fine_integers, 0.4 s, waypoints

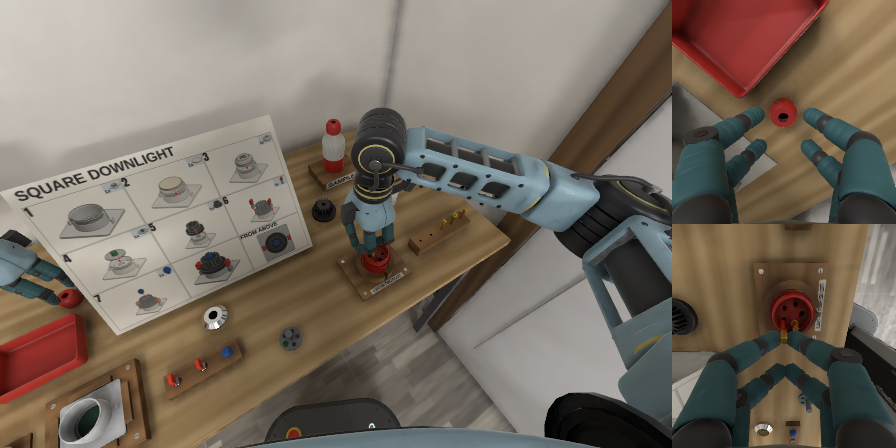R 418 -92 880, -1 0 -100, -91 -42 1, 3, tips 19 -10 131, 19 10 131, -19 7 130, -19 -5 130. L 406 517 824, 0 0 -100, 33 94 0, 35, tips 18 26 131, 19 -26 131, -19 -26 131, -19 26 131. Base. Head -6 53. Camera 127 -6 1324, 60 -6 -80, -10 -99 0
41832,-9153,88000,26484,-16834,-75,322,1881,-974,13069,1857,969,13131,-1857,717,13027,-1857,-538,13037,40619,51727,82423,-5236,-30960,-8,3535,1820,2553,13094,1857,-2602,13100,-1857,-2560,13127,-1857,2556,13115,0,0,0,-1003,9194

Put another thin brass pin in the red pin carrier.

41763,-9030,87131,26485,-16835,-77,0,1881,-471,12876,1857,171,12798,-1857,248,12815,-1857,-72,12821,40634,51717,82420,-5239,-30956,-21,3525,1820,2571,13098,1857,-2532,13123,-1857,-2576,13130,-1857,2586,13118,2,17,0,-1001,9195
